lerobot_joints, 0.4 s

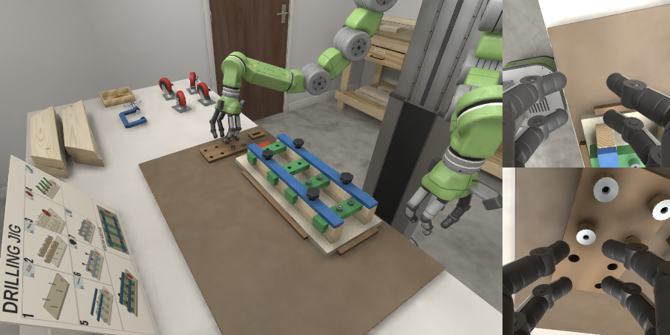R joints 19 18 17 75 153 116 15, 616 -322 925, 32 11 -94, -34 94 0, 26, tips 18 -21 147, 18 21 146, -18 21 147, -18 -21 147. L joints 24 -16 80 53 69 -158 -147, 456 361 1012, 0 0 -100, 98 -20 0, 33, tips 19 24 147, 18 -25 147, -18 -24 147, -18 24 147. Torso joints 779. Base. Camera 997 521 1481, -40 -68 -61, -85 52 -1
{"right_j1.pos": 18.5, "right_j2.pos": 18.4, "right_j3.pos": 16.9, "right_j4.pos": 75.3, "right_j5.pos": 153.2, "right_j6.pos": 116.3, "right_j7.pos": 15.4, "right_grip.pos": 21, "right_thumb_x.pos": 18.4, "right_thumb_y.pos": -21.1, "right_thumb_z.pos": 146.7, "right_index_x.pos": 18.4, "right_index_y.pos": 21.2, "right_index_z.pos": 146.5, "right_middle_x.pos": -18.4, "right_middle_y.pos": 21.2, "right_middle_z.pos": 146.7, "right_ring_x.pos": -18.4, "right_ring_y.pos": -21.2, "right_ring_z.pos": 146.9, "left_j1.pos": 23.8, "left_j2.pos": -16.4, "left_j3.pos": 79.8, "left_j4.pos": 53.1, "left_j5.pos": 68.9, "left_j6.pos": -157.9, "left_j7.pos": -146.7, "left_grip.pos": 26, "left_thumb_x.pos": 18.6, "left_thumb_y.pos": 24.3, "left_thumb_z.pos": 146.7, "left_index_x.pos": 18.4, "left_index_y.pos": -24.6, "left_index_z.pos": 146.6, "left_middle_x.pos": -18.4, "left_middle_y.pos": -24.2, "left_middle_z.pos": 146.6, "left_ring_x.pos": -18.4, "left_ring_y.pos": 24.1, "left_ring_z.pos": 146.7, "t1.pos": 778.9, "forward.pos": 0.0, "left.pos": 0.0, "turn_left.pos": 0.0}

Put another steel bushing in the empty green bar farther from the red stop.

{"right_j1.pos": 18.8, "right_j2.pos": 18.5, "right_j3.pos": 15.2, "right_j4.pos": 74.4, "right_j5.pos": 155.3, "right_j6.pos": 112.3, "right_j7.pos": 16.6, "right_grip.pos": 21, "right_thumb_x.pos": 18.4, "right_thumb_y.pos": -21.2, "right_thumb_z.pos": 146.7, "right_index_x.pos": 18.4, "right_index_y.pos": 21.3, "right_index_z.pos": 146.4, "right_middle_x.pos": -18.4, "right_middle_y.pos": 21.4, "right_middle_z.pos": 146.8, "right_ring_x.pos": -18.4, "right_ring_y.pos": -20.5, "right_ring_z.pos": 146.3, "left_j1.pos": 23.8, "left_j2.pos": -16.4, "left_j3.pos": 79.8, "left_j4.pos": 53.0, "left_j5.pos": 68.9, "left_j6.pos": -157.9, "left_j7.pos": -146.7, "left_grip.pos": 26, "left_thumb_x.pos": 18.2, "left_thumb_y.pos": 24.7, "left_thumb_z.pos": 146.4, "left_index_x.pos": 18.4, "left_index_y.pos": -24.4, "left_index_z.pos": 146.6, "left_middle_x.pos": -18.4, "left_middle_y.pos": -24.6, "left_middle_z.pos": 145.9, "left_ring_x.pos": -18.4, "left_ring_y.pos": 24.6, "left_ring_z.pos": 146.3, "t1.pos": 778.9, "forward.pos": 0.1, "left.pos": 0.0, "turn_left.pos": 0.0}
